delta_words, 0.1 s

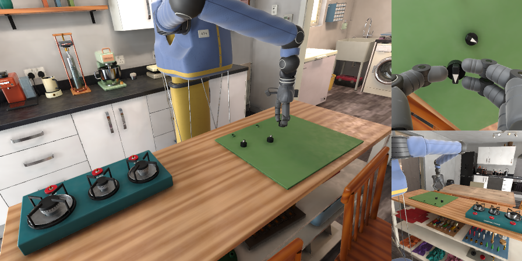R 365 453 889, 0 100 -2, 19 2 98, 20, tips 0 -25 159, 15 16 160, -15 19 161. Base. Camera 584, -3 47 88, 100 7 0

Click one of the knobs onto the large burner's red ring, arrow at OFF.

R left 57 down 1 near 2 cw 2 tipleft 1 close 15t500508496i500495497m500493497 B500500500
